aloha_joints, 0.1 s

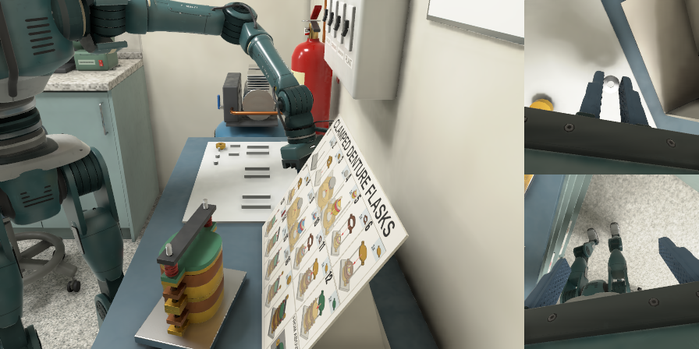R joints 119 47 -94 114 -65 98 -113, 377 -176 1225, 0 0 -100, 0 -100 0, 110. L joints 71 73 -98 87 -102 50 30, 469 477 902, 26 3 -97, 19 -98 2, 20. Torso joints 501. Base. Camera 1038 -150 1347, -69 58 -43, 65 76 0
[1.236, 1.277, -1.709, 1.513, -1.776, 0.868, 0.523, 0.18, 2.082, 0.823, -1.648, 1.984, -1.131, 1.703, -1.964, 1.00, 0.501, 0.000, 0.000, 0.000]

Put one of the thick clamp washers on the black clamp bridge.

[1.290, 1.348, -1.682, 1.734, -1.890, 1.012, 0.838, 0.00, 2.081, 0.822, -1.648, 1.983, -1.131, 1.703, -1.964, 1.00, 0.501, 0.000, 0.000, 0.000]
